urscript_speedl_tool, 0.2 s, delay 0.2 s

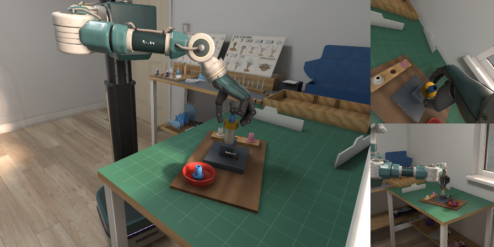R 145 237 604, 0 100 1, 99 0 -13, 49, tips 15 14 124, 24 78 125, 6 79 125, -10 40 64, -21 39 59. Camera 1179, 1 39 92, 100 -4 0

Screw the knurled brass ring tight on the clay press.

speedl(in_tool([-0.005, 0.000, 0.001, 0.02, -0.01, -1.54]), a=5)
rq_move(126)
set_thumb([0.003, 0.008, 0.000])
set_index([0.000, -0.005, 0.000])
set_middle([0.000, 0.000, 0.000])
set_ring([0.000, 0.000, 0.006])
set_little([0.000, 0.000, 0.000])
